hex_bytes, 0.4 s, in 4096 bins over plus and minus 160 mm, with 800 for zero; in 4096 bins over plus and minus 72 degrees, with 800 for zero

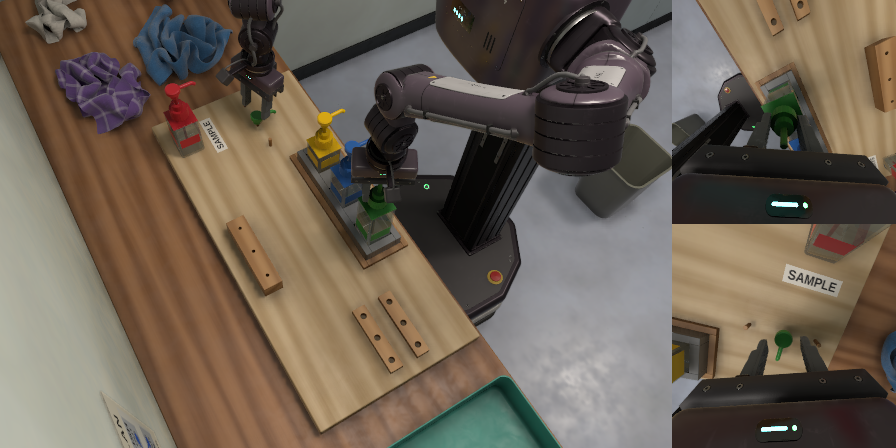R -142 1073 874, -10 99 -6, -77 -4 64, 46. L 112 972 589, 0 100 0, -100 0 2, 36. Base. Camera 1168, 3 88 48, 100 -3 0

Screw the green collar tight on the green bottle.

8008008008008008009458007FE7FE7F88018168B6800800800
